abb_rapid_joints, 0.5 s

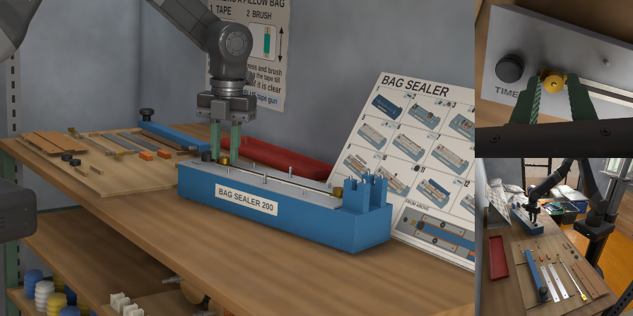R joints 22 45 83 0 52 138, 519 -257 98, 0 0 -100, 34 -94 0, 28. Torso joints 523. Base. Camera -607 -1275 461, 73 64 -24, 67 -75 4
MoveAbsJ [22.1,44.7,83.4,0.0,51.8,137.8], vmax, fine, tool0;
g_MoveTo 28.2;
Set_torso [522.7];
Set_base [0.0,0.0,0.0];

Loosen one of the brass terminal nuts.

MoveAbsJ [22.1,44.8,83.2,0.1,52.0,137.8], vmax, fine, tool0;
g_MoveTo 0.2;
Set_base [0.1,0.0,0.0];
